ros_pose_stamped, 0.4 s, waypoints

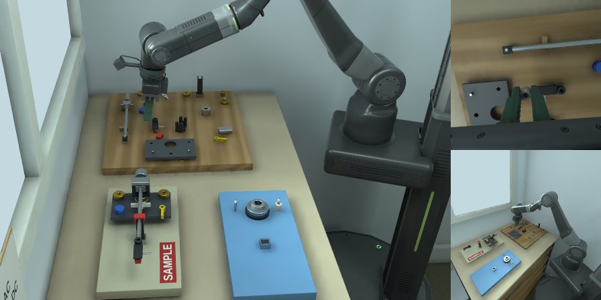R 667 240 100, 11 3 -99, 35 -94 1, 14. Base. Camera 162 1512 888, 18 -81 -55, -97 -24 4
pose: {position: {x: 0.6672, y: 0.2395, z: 0.0997}, orientation: {x: -0.983, y: -0.175, z: -0.059, w: 0.007}}
gripper: {position: 0.0142}
base: {forward: 0.0000, left: 0.0000, turn_left: 0.000}

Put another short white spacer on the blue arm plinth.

pose: {position: {x: 0.5522, y: 0.3327, z: 0.1031}, orientation: {x: -0.983, y: -0.176, z: -0.058, w: 0.009}}
gripper: {position: 0.0003}
base: {forward: -0.0001, left: 0.0000, turn_left: 0.000}
